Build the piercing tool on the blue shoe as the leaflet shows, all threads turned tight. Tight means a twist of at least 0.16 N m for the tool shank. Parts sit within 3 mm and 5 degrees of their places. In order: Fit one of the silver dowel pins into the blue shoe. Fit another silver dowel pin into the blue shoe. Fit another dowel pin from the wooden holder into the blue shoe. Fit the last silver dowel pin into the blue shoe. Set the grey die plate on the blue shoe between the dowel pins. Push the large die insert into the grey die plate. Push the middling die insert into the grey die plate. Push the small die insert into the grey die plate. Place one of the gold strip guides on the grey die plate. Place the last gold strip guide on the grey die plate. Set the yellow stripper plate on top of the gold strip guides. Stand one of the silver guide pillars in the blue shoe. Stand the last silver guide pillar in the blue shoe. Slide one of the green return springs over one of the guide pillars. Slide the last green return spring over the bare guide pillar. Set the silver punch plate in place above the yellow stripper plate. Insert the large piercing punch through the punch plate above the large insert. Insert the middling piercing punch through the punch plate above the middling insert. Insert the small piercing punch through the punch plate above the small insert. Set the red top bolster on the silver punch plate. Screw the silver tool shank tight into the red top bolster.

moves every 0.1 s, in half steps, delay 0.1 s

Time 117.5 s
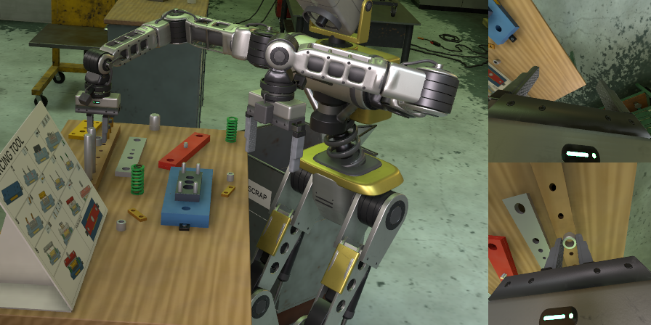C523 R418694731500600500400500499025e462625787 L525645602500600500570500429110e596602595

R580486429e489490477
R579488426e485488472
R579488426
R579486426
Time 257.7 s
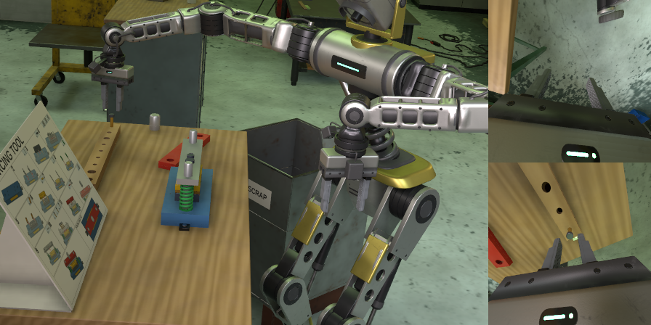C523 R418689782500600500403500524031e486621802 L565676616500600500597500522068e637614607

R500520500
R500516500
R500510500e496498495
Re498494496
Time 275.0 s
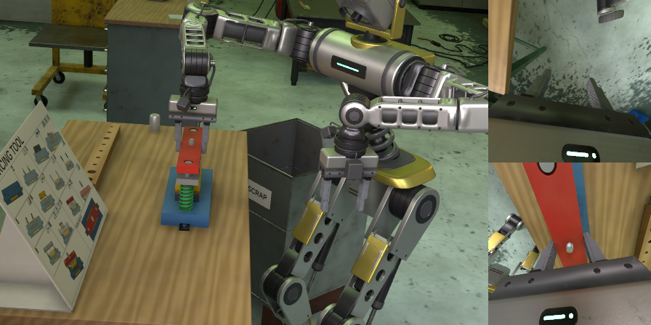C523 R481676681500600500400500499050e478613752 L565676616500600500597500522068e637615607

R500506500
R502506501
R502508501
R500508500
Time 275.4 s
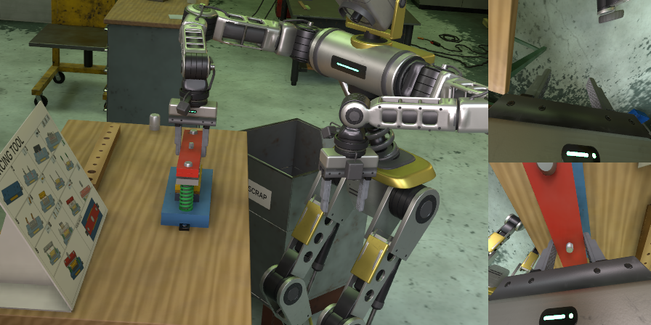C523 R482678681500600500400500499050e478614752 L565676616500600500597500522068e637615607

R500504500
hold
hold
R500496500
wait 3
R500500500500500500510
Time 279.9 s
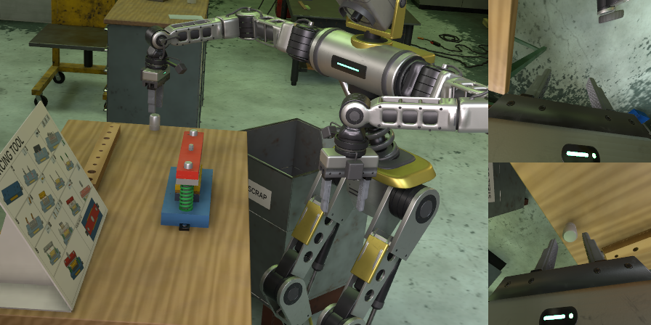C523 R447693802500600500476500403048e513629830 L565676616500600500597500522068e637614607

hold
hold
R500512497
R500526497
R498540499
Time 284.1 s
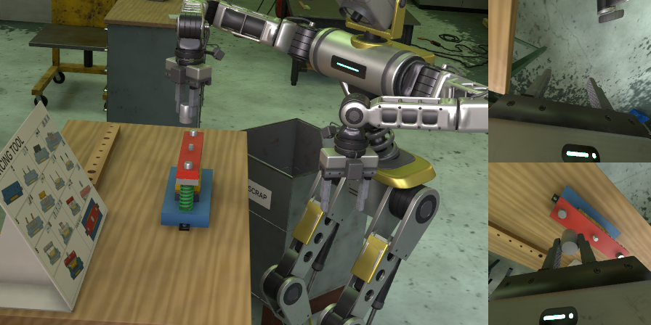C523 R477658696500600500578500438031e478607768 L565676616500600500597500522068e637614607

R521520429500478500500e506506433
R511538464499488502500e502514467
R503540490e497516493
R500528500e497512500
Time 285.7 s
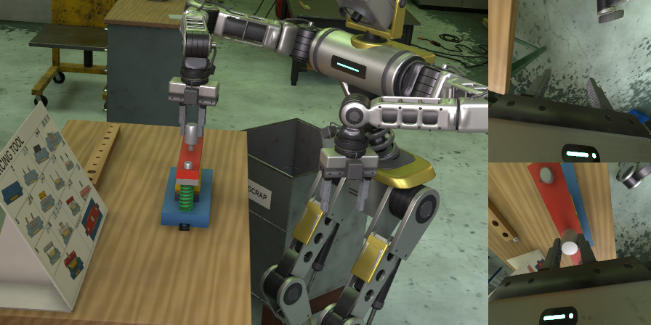C523 R481665681500600500599500489031e479611753 L565676616500600500597500522068e637615607

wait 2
R502500501
R503504500
R503506500
R501508498
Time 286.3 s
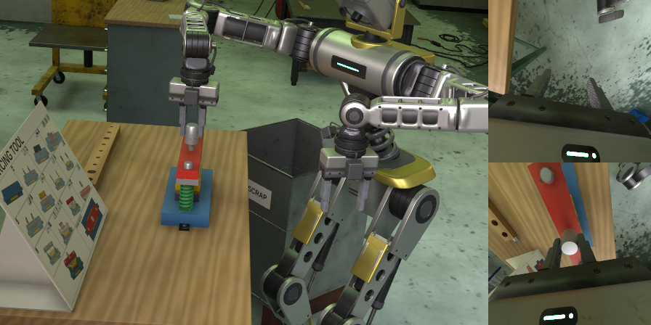C523 R482666681500600500599500489031e478611753 L565676616500600500597500522068e637615607

R500508500
R500510500
R500510500
R500508500
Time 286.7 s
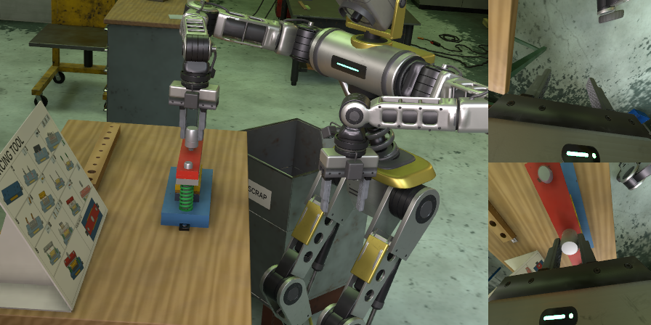C523 R482668681500600500599500489031e478612753 L565676616500600500597500522068e637615607

R500506500
hold
hold
R500504500500518500500
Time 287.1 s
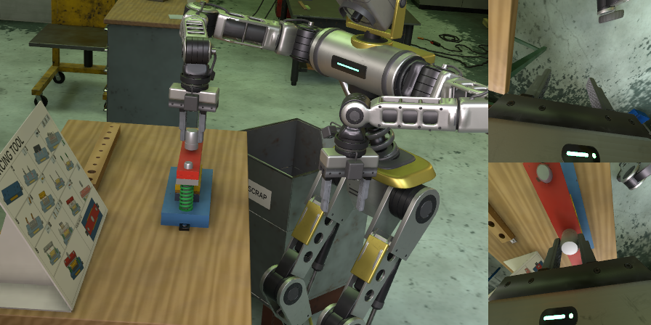C523 R482669680500600500599500489031e478612753 L565676616500600500597500522068e637614607

R500504500500538500500
R500504500500560500500
R500504500500576500500
R500504500500592500500e502490497
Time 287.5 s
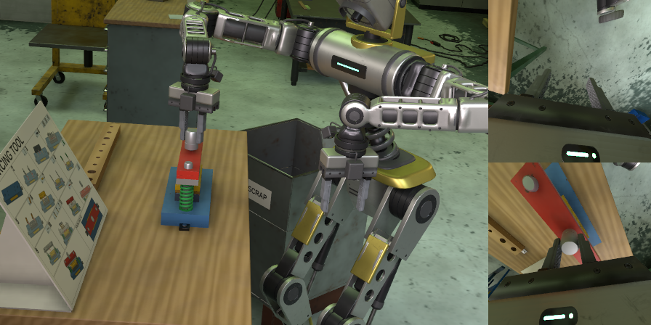C523 R482669680500600500591500459031e478612753 L565676616500600500597500522068e637615607

R500504500500604500500
R500504500500610500500
R500504500500610500500
R500504500500610500500e503488500
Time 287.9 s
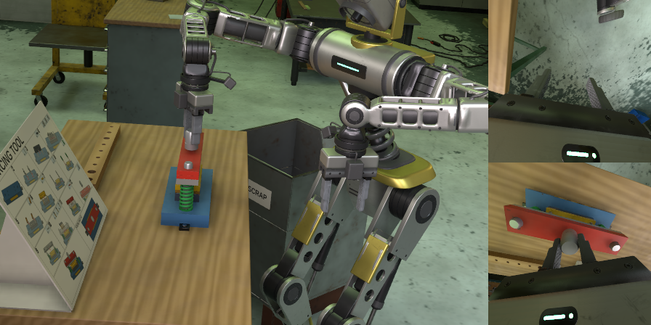C523 R482669681500600500539500408031e479610752 L565676616500600500597500522068e637615607

R500504500500610500500
R500504500500610500500
R500504500500610500500
R500504500500610500500
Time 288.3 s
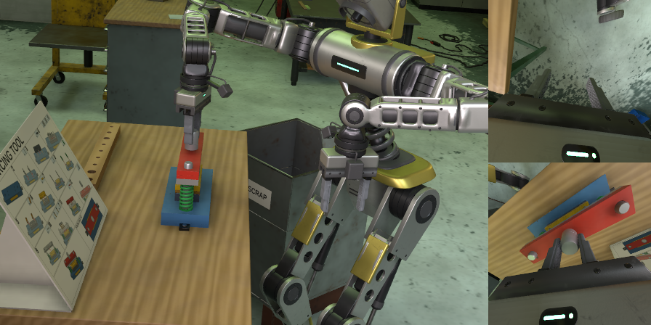C523 R482669681500600501461500408031e479608752 L565676616500600500597500522068e637615607

R500504500500610500500e504486498
R500504500500610500500
R500504500500610500500
R500504500500610500500
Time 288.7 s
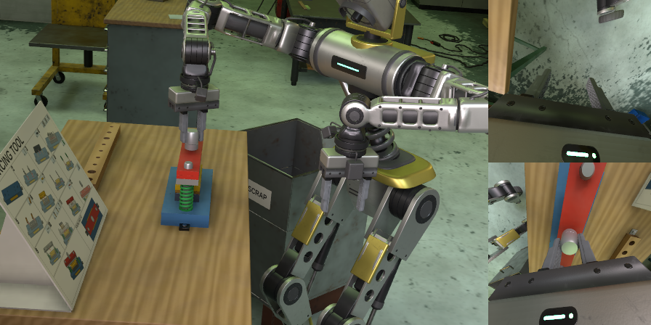C523 R482669681500600501407501464031e480606752 L565676616500600500597500522068e637615607

R500504500500610500500
R500504500500610500500e506482499
R500504500500610500500
R500504500500610500500
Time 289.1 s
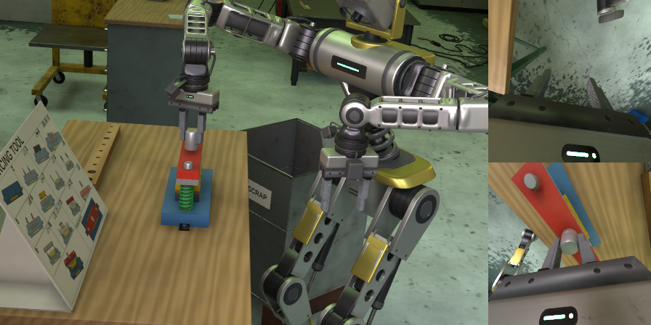C523 R482669681501600501409500542031e481603752 L565676616500600500597500522068e637615607

R500504500500608500500
R500504500500608500500
R500504500500610500500
R500504500500610500500e507482497
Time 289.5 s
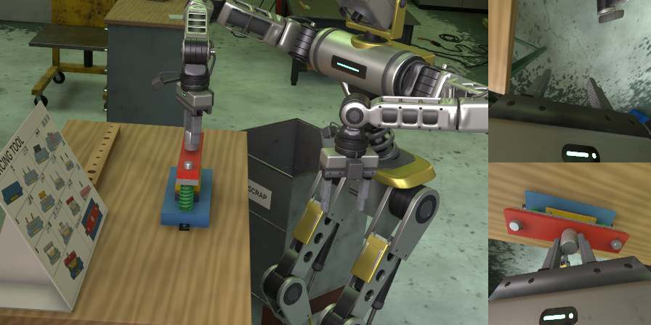C523 R482669681501600500466500594031e481601751 L565676616500600500597500522068e637615607

R500504500500608500500
R500504500500608500500
R500504500500610500500
R500504500500610500500
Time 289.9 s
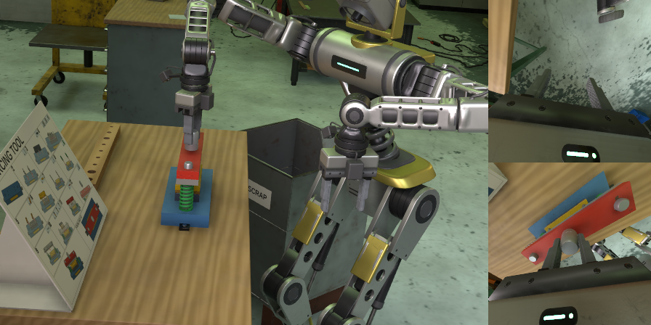C523 R482669681501600500543500590031e483597751 L565676616500600500597500522068e637614607

R500504500500606500500e512478494
R500504500500598500500
R502504501500586500500
R502504501500568500500e512480494
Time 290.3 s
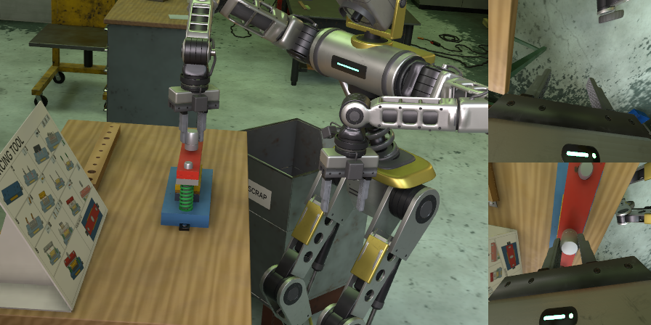C523 R482669681500600499593500537031e485593750 L565676616500600500597500522068e637615607

R502506501500550500510e532454479
R502504501500528500508e532456479
hold
R500500500500502500500
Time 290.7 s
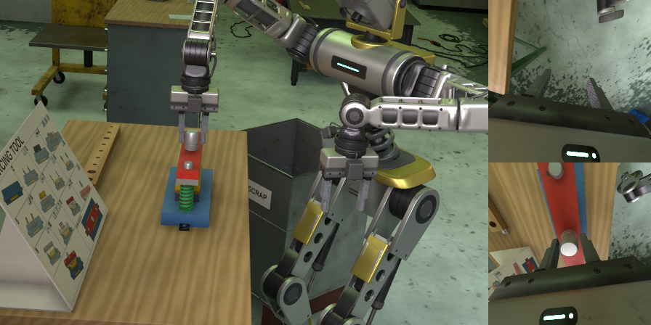C523 R482670681500600500600500507039e490586746 L565676616500600500597500522068e637615607

R498500499500498500500
R498500499500482500500
R500500500500462500500
R499500502500442500500
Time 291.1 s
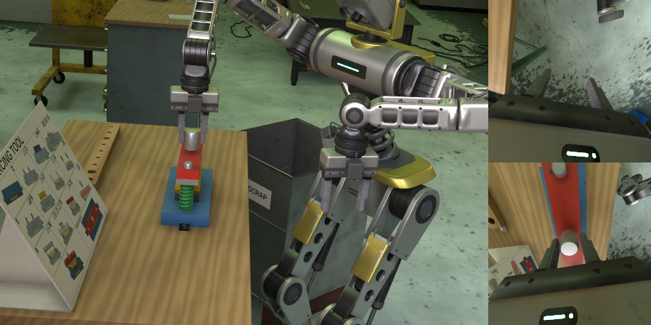C523 R482670680500600500599500515039e490586746 L565676616500600500597500522068e637615607

R500500500500426500500
R501500498500412500500e478532514
R500500500500400500500
R499500502500396500500
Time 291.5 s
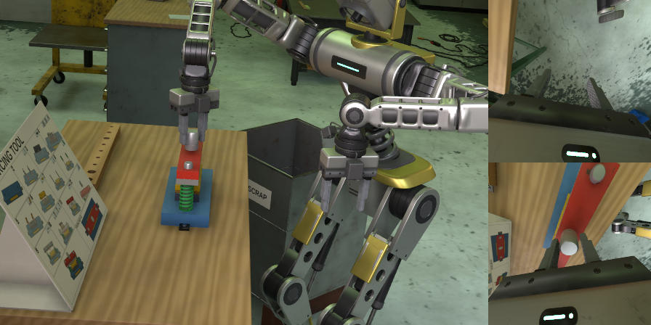C523 R482670680500600500575500566039e487590748 L565676616500600500597500522068e637615607

R500500500500394500500
R500500500500394500500
R500500500500394500500
R500500500499394502500
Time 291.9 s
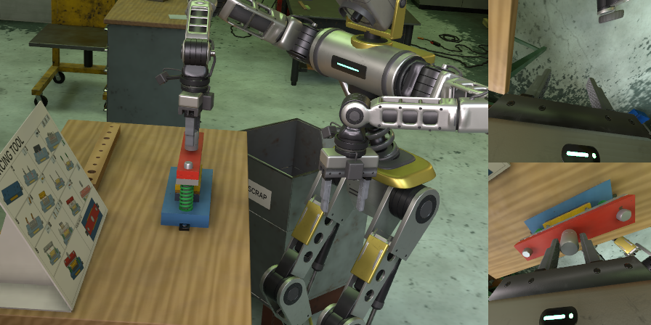C523 R482670681501600500507500600039e484596750 L565676616500600500597500522068e637615607

R500502500500394500500
R500500500500394500500
R500500500500394500500e496510502
R500500500500394500500
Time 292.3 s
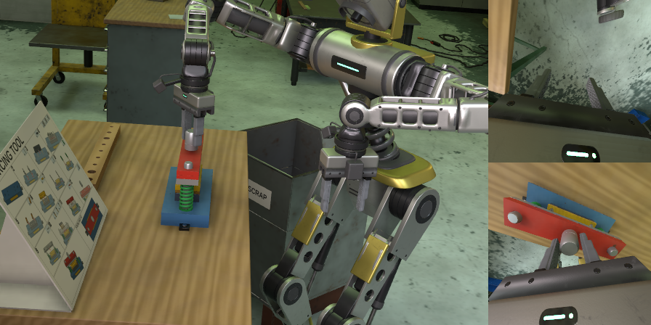C523 R482670681501600500435500576039e482600751 L565676616500600500597500522068e637615607

R500500500500394500500
R500500500500394500500
R500500500500394500500
R500500500500394500500
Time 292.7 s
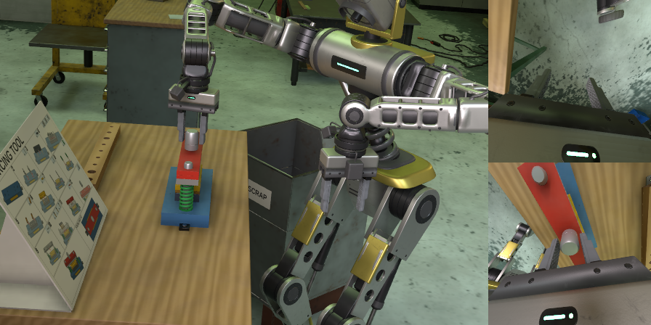C523 R482670681500600500400500509039e481603752 L565676616500600500597500522068e637615607

R500500500500394500500e497508500
R500502500500394500500
R500500500500396500500
R500500500500404500500
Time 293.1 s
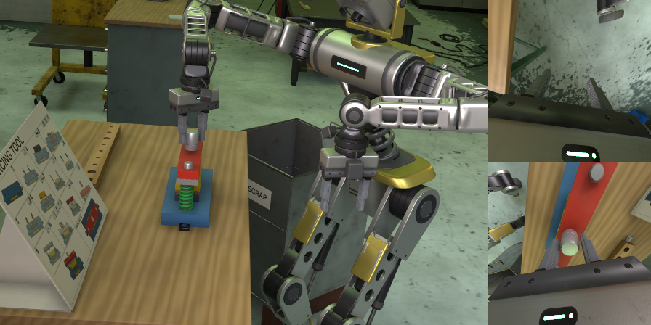C523 R482670681500600500423500437039e480605752 L565676616500600500597500522068e637614607

R500500500500416500500
R500500500500434500500
R500500500500452500500e500500500
R500500500500472500500
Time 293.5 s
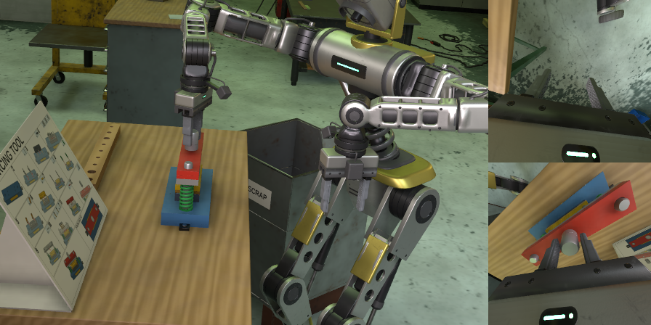C523 R482670681500600500468500405039e479608752 L565676616500600500597500522068e637614607

R500500500
hold
R500500500500502500484
hold
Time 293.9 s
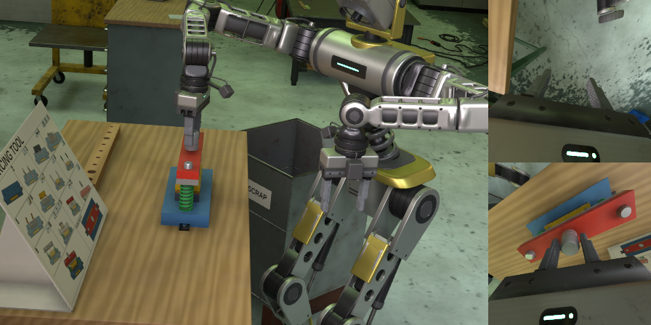C523 R482670681500600500476500403038e479607752 L565676616500600500597500522068e637615607

R500500500
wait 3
R500500500500518500500
R500500500500538500500
R500500500500558500500
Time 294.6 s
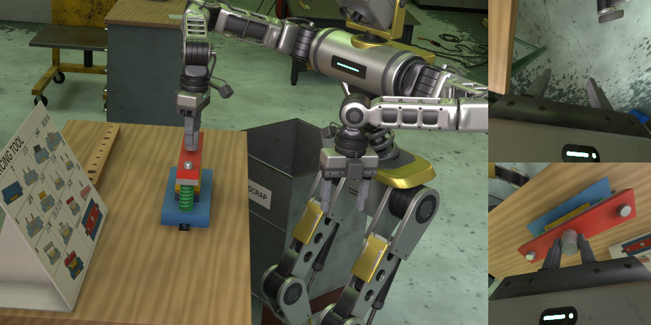C523 R482670681500600500471500404031e479607752 L565676616500600500597500522068e637615607

R500500500500574500500
R500500500500590500500e504486498
R500500500500600500500
R500500500500606500500
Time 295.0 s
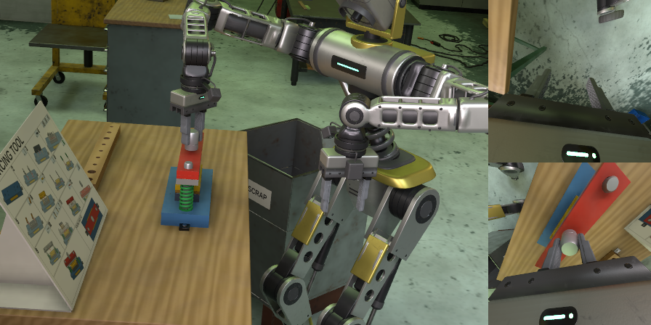C523 R482670681500600500427500431031e480606752 L565676616500600500597500522068e637614607

R500500500500606500500
R500500500500606500500e506484499
R500500500500606500500
R500500500500608500500
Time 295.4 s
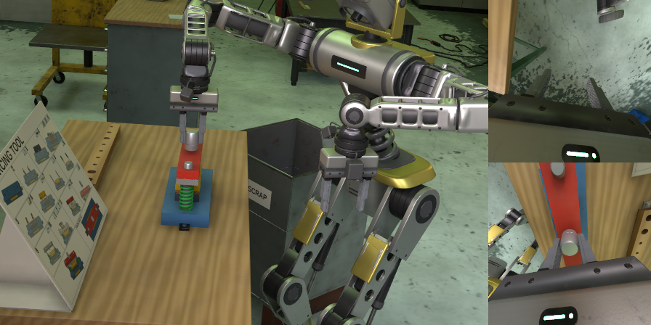C523 R482670681500600500400500501031e481603752 L565676616500600500597500522068e637615607

R500500500500608500500
R500500500500606500500
R500500500500606500500e508480496
R500500500500606500500
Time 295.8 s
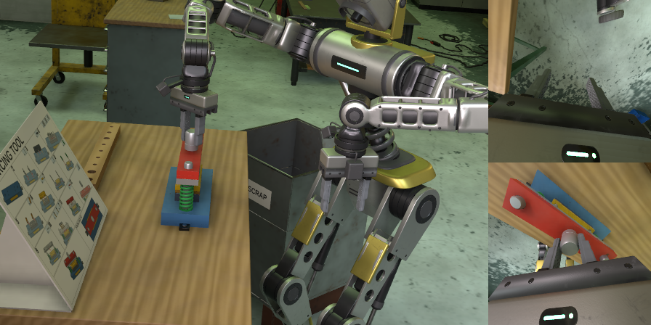C523 R482670681500600500430500571031e482601751 L565676616500600500597500522068e637615607

R500500500500606500500
R500500500500606500500
R500500500500608500500
R500500500500608500500e511478495
